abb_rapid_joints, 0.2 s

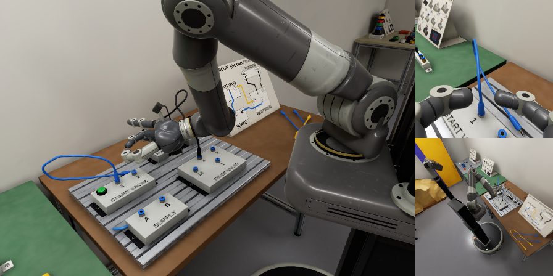R joints -41 54 -46 139 120 108 -90, 617 96 171, 84 45 -29, 46 -89 -4, 26, tips 0 -26 157, 30 122 159, 0 23 160, -30 124 157. Torso joints 780. Base. Camera 137 617 590, 34 -80 -50, -92 -39 -1
MoveAbsJ [-40.9,53.6,-46.1,139.5,120.3,108.3,-90.4], vmax, fine, tool0;
g_MoveTo 25.6;
Set_thumb [0.0,-25.6,157.4];
Set_index [30.3,122.4,159.1];
Set_middle [0.0,23.4,160.3];
Set_ring [-30.3,124.4,156.7];
Set_torso [779.9];
Set_base [0.0,0.0,0.0];

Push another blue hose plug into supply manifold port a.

MoveAbsJ [-49.2,49.6,-59.8,136.6,110.7,89.3,-68.2], vmax, fine, tool0;
g_MoveTo 25.4;
Set_thumb [0.0,-25.5,157.5];
Set_index [30.3,125.9,155.6];
Set_middle [0.0,23.3,160.4];
Set_ring [-30.3,124.5,156.6];
Set_torso [778.9];
